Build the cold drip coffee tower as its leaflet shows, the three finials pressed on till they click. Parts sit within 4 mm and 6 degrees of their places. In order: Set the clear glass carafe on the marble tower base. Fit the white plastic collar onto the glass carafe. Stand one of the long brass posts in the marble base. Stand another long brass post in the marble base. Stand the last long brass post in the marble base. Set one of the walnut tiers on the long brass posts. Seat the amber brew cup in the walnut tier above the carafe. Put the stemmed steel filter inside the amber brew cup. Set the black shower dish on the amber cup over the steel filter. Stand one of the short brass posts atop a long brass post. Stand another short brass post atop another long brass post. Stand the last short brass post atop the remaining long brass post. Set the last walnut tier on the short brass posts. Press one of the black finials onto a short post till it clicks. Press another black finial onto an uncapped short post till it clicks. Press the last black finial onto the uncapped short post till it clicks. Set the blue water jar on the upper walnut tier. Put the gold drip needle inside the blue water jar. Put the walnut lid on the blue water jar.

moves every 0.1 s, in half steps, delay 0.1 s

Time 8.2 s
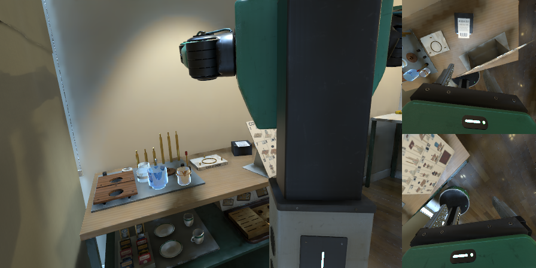C513 R672500489500600501599500484110e722459411 L568505553500600500599500488072e488460510

L397550481500492500500e403526478
L399550480500492500500e407528474
L399550480500490500500e412528470
L397552478497490500500e416526466
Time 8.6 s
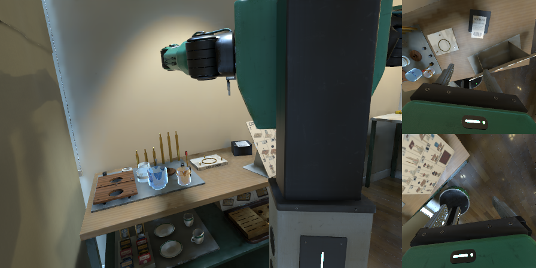C513 R672501489500600501599500483110e722459411 L547516550500600500600500494072e467465506

L399550477497492500500
L399550474500492500500
L398550473500490500500
L399548474500490500500
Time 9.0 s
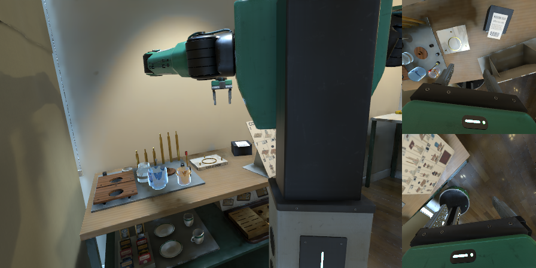C513 R672500489500600501599500484110e722459411 L525528545500600500600500501072e448471497

L400550473500492500500
L402550471500492500500e435518443
L402550469499490501500e438514440
L402550469499490501500e443518439
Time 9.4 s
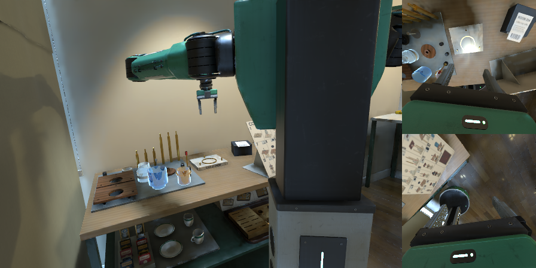C513 R672500489500600501599500483110e722459411 L504539540501600500600499507072e432476484

L401550467500492500500e445518436
L402552466500492500500e448518430
L402550466500490500500e455512435
L404550464501490501500
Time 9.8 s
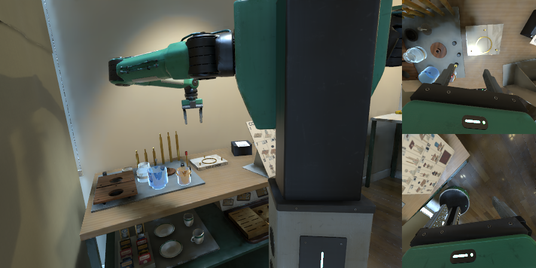C513 R672500489500600501599500483110e722459411 L483550533501600499599499514072e419480469

L405548463501490501500
L405550460499492501500
L405550460499492501500
L405550460500490500500
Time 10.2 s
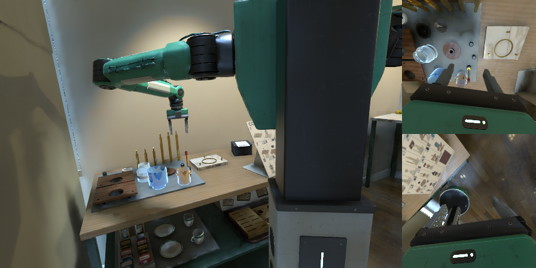C513 R672500489500600501599500483110e721459412 L463561526500600499598500521072e411482454

L407550459500490500500
L407548456500492500500
L407548456501492501500
L408548455501492501500
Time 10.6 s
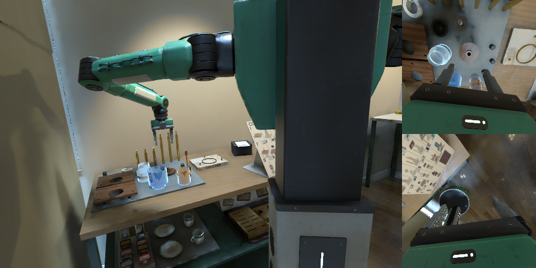C513 R672500489500600501599500483110e721459412 L443572517500600499596500527072e406482441

L411548455500492500500
L416544458500492500500
L430538464500492500500
L444530470500494500500
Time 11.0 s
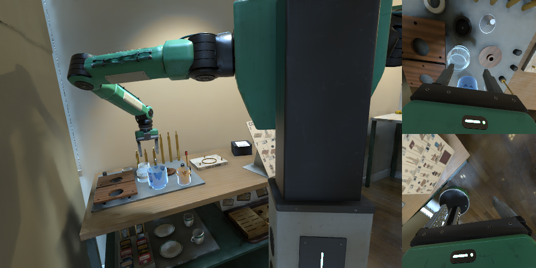C513 R672500489500600501599500483110e721459412 L424583509500600500594500533072e404481431

L461518479501496501500
L475510485
L489504491
hold
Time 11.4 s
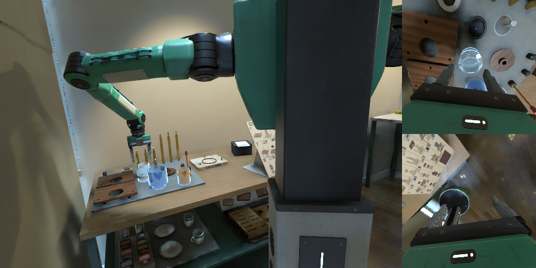C513 R672500489500600501599500483110e721459412 L416587505500600500593500536072e403480428

L501498499
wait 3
L503496497
hold
L503496497
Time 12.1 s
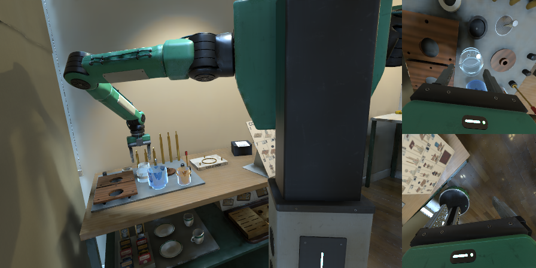C513 R672500489500600501599500484110e721459412 L417587505500600500593500536072e403480428

hold
hold
hold
L504508499
L508520500
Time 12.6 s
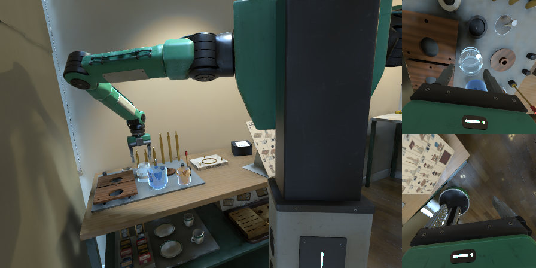C513 R672500489500600501599500484110e721459412 L417587505500600500593500536072e403480428

L508528500499500499500
L506528500
L503522500
L500514497
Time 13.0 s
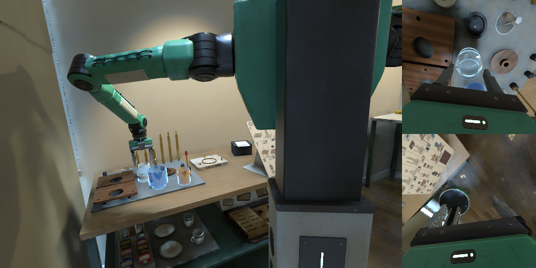C513 R672500489500600501599500483110e721459412 L418593505501600499593499536072e404482431

hold
hold
L501498499500500500460
L501498499500500500460
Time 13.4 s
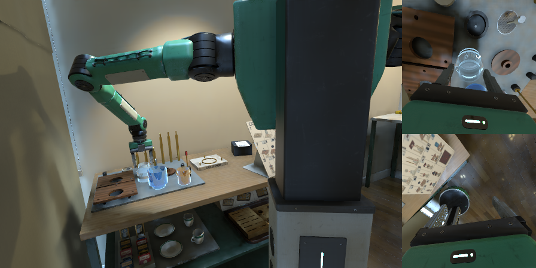C513 R672500489500600501599500484110e721459412 L418594505501600499593499536071e404482432

L501498499501500501460
L501498499501500501490
L501498499501500499490
L500496500501500499490
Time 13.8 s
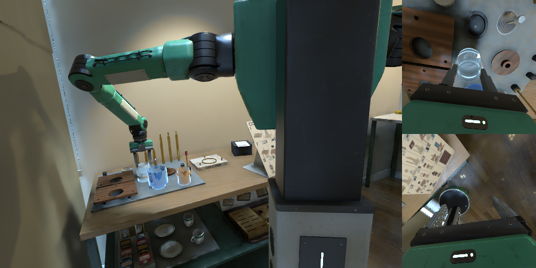C513 R672500489500600501599500483110e721459412 L418594505501600499593500536055e404482432

L501490499
L503476500
L507458504
L517444515
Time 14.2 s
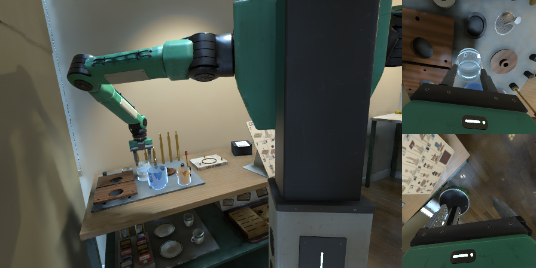C513 R672500489500600501599500483110e721459412 L419591505501600500593499536055e404482431

L533442527
L550448544
L562458554
L572474559
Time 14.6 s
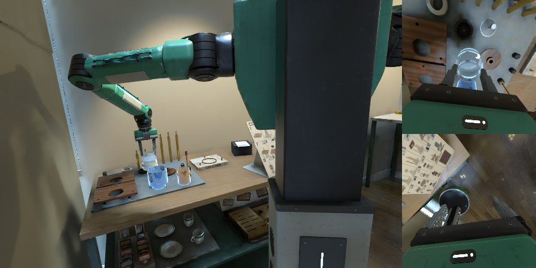C513 R672500489500600501599500483110e721459412 L426580513501600500593499536055e404481432

L580490559e519510576
L587498558e526508583
L593498558
L597500551
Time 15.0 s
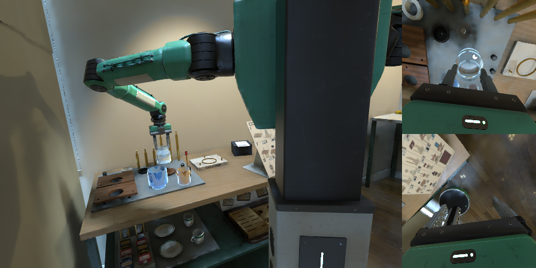C513 R672500489500600501599500484110e721459412 L444578526501600500593499536055e408483446

L597500548
L599500544
L602498542
L602498536e551506578
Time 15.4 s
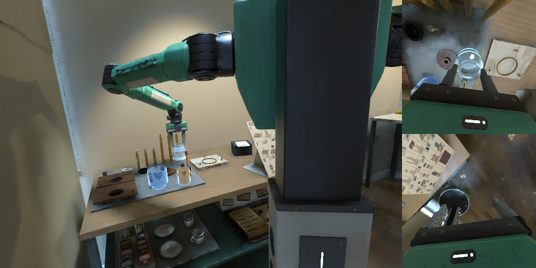C513 R672500489500600501599500484110e721459412 L465579536501600500593500536055e415487463

L601496532e554504575
L593494526
L582494517
L568502511
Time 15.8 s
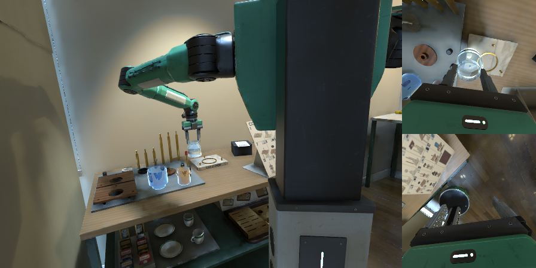C513 R672500489500600501599500484110e721459412 L485579543501600499593500536055e426488477

L561508509
L559514508
L555516506
L541512503
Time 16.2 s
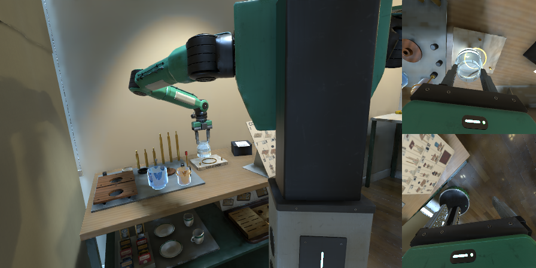C513 R672500489500600501599500484110e721459411 L499581545501600499593500536055e434491485

L525506501
L513502499
hold
hold
